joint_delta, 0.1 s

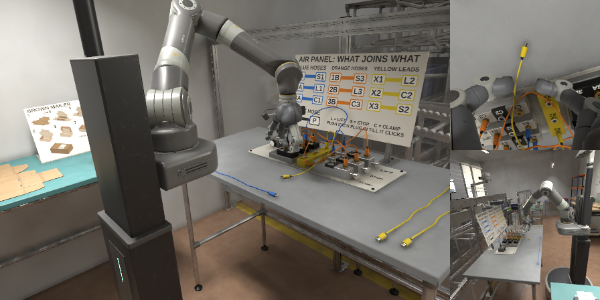R joints -49 46 -70 122 -106 -65 77, 503 -54 118, 0 1 -100, 40 91 2, 27, tips 0 -27 158, 30 125 156, 0 24 160, -30 125 157. Torso joints 810. Base. Camera -375 -801 521, 58 75 -32, 77 -63 -8

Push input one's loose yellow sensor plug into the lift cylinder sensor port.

R532530550510541541450499t500500500i500500500m500500500r500500501
